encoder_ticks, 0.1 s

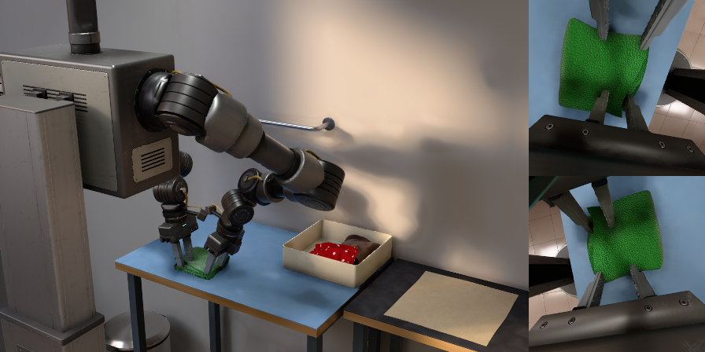R joints 51 27 -92 102 -50 -27 56, 378 -61 828, 0 41 -91, 100 0 0, 46. L joints 67 9 -116 100 -54 -29 85, 367 35 825, 4 -16 -99, -100 0 -4, 29. Torso joints 876. Base. Camera -898 -1089 1640, 79 53 -32, 56 -83 -1
2628,2359,997,3204,1480,1744,2688,46,2812,2148,728,3184,1433,1720,3018,29,876,0,0,2048

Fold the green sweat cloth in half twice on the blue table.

2629,2359,997,3204,1480,1745,2688,46,2811,2149,728,3181,1435,1721,3014,27,876,0,0,2048
